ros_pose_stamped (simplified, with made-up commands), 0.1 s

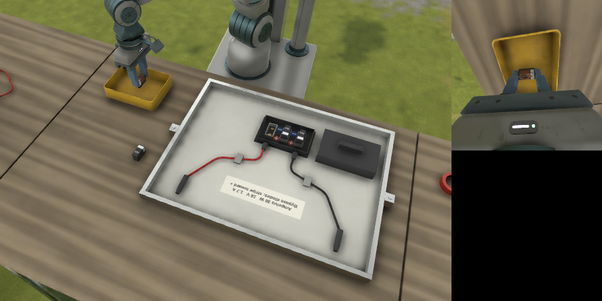R 373 -243 42, 0 1 -100, 99 -12 0, 35. Camera 1059 218 782, -56 -16 -81, -30 95 2
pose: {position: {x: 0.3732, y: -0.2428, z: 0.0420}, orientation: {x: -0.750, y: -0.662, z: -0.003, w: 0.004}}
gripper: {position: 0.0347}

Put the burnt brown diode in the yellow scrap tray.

pose: {position: {x: 0.3738, y: -0.2430, z: 0.0281}, orientation: {x: -0.749, y: -0.662, z: -0.003, w: 0.003}}
gripper: {position: 0.0247}
